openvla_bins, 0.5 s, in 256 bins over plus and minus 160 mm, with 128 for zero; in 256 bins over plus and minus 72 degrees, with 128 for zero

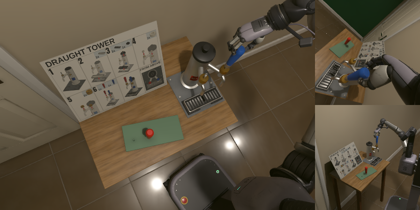R 254 -170 626, -5 31 95, -99 12 -9, 26, tips 12 20 104, 20 58 105, 5 58 105, -9 34 54. Base. Camera 1668, 7 -31 -95

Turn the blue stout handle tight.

128 129 128 121 161 229 32 128 128 128 128 127 128 128 127 128 128 128 126 128 128 128
